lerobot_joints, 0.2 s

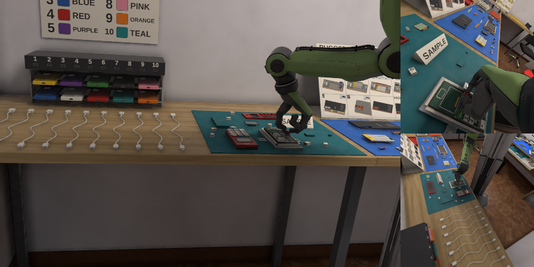R joints -17 15 104 -107 151, 243 -298 25, 21 7 -97, -83 -51 -22, 3, tips 18 33 107, 19 59 109, 7 44 64, -10 43 58. Torso joints 847. Base. Camera 32 787 355, 39 -86 -31, -90 -43 7
{"j1.pos": -17.4, "j2.pos": 14.7, "j3.pos": 104.1, "j4.pos": -106.6, "j5.pos": 151.4, "grip.pos": 4, "thumb_x.pos": 17.6, "thumb_y.pos": 33.0, "thumb_z.pos": 106.5, "index_x.pos": 18.5, "index_y.pos": 58.6, "index_z.pos": 108.7, "middle_x.pos": 6.7, "middle_y.pos": 44.4, "middle_z.pos": 63.9, "ring_x.pos": -10.3, "ring_y.pos": 42.6, "ring_z.pos": 57.5, "t1.pos": 846.5, "forward.pos": 0.0, "left.pos": 0.0, "turn_left.pos": 0.0}

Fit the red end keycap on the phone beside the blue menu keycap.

{"j1.pos": -17.3, "j2.pos": 14.8, "j3.pos": 104.0, "j4.pos": -106.6, "j5.pos": 151.4, "grip.pos": 0, "thumb_x.pos": 17.7, "thumb_y.pos": 36.7, "thumb_z.pos": 104.0, "index_x.pos": 18.9, "index_y.pos": 54.6, "index_z.pos": 106.4, "middle_x.pos": 6.8, "middle_y.pos": 43.9, "middle_z.pos": 64.3, "ring_x.pos": -10.3, "ring_y.pos": 42.7, "ring_z.pos": 57.5, "t1.pos": 846.5, "forward.pos": 0.0, "left.pos": 0.0, "turn_left.pos": 0.0}
